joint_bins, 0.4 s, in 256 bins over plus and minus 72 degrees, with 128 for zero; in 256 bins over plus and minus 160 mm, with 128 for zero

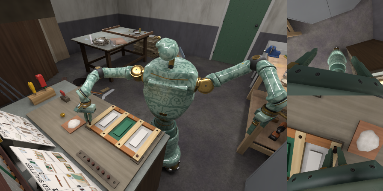R joints 66 82 -56 105 116 -99 36, 459 -462 87, 17 5 -98, 26 -97 0, 14. L joints 41 131 -39 113 149 -91 67, 283 537 218, 0 0 -100, 70 -71 0, 110. Torso joints 285. Base. Camera 978 119 827, -75 -26 -61, -34 94 1

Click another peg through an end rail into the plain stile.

127 127 127 127 127 129 127 14 128 128 128 128 128 128 128 255 128 128 128 128
